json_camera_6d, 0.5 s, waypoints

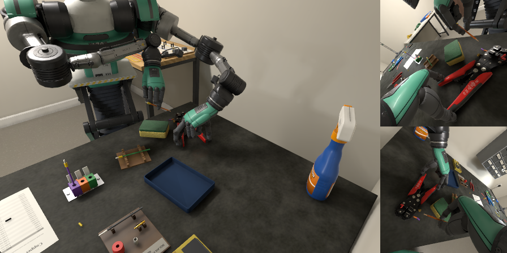R -118 -78 823, -10 84 53, 25 53 -81, 0, tips 15 39 124, 16 54 125, 7 44 66, -10 42 59, -22 41 53. L 13 40 746, -2 85 52, 98 -9 20, 91, tips 14 4 124, 24 -102 126, 6 -102 126, -10 -40 61, -22 -40 55. Base. Camera 457, 0 -84 -54
{"right": {"position": [-0.118, -0.078, 0.823], "rotation": [0.964, -0.050, 0.261, 0.247, 0.534, -0.809], "gripper": 0.000, "thumb": [0.015, 0.039, 0.124], "index": [0.016, 0.054, 0.125], "middle": [0.007, 0.044, 0.066], "ring": [-0.010, 0.042, 0.059], "little": [-0.022, 0.041, 0.053]}, "left": {"position": [0.013, 0.040, 0.746], "rotation": [-0.215, -0.513, 0.831, 0.976, -0.093, 0.196], "gripper": 0.091, "thumb": [0.014, 0.004, 0.124], "index": [0.024, -0.102, 0.126], "middle": [0.006, -0.102, 0.126], "ring": [-0.010, -0.040, 0.061], "little": [-0.022, -0.040, 0.055]}, "base": [0.000, 0.000, 0.000]}

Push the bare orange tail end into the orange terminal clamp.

{"right": {"position": [-0.158, -0.074, 0.723], "rotation": [0.850, 0.097, 0.517, 0.437, 0.417, -0.797], "gripper": 0.000, "thumb": [0.016, 0.045, 0.122], "index": [0.017, 0.048, 0.123], "middle": [0.007, 0.044, 0.066], "ring": [-0.010, 0.042, 0.058], "little": [-0.021, 0.041, 0.053]}, "left": {"position": [0.013, 0.040, 0.745], "rotation": [-0.216, -0.513, 0.831, 0.976, -0.096, 0.195], "gripper": 0.076, "thumb": [0.015, -0.001, 0.125], "index": [0.024, -0.106, 0.123], "middle": [0.006, -0.100, 0.126], "ring": [-0.010, -0.041, 0.061], "little": [-0.021, -0.040, 0.055]}, "base": [0.000, 0.000, 0.000]}
